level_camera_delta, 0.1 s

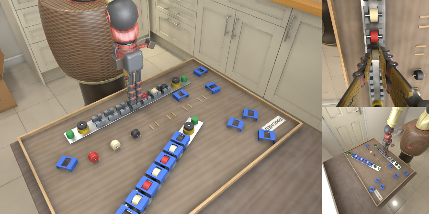R -105 541 654, 0 100 0, 61 0 -80, 18. Base. Camera 599, -1 67 74, 100 2 0

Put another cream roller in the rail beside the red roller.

R500500500500500500512 B500500500
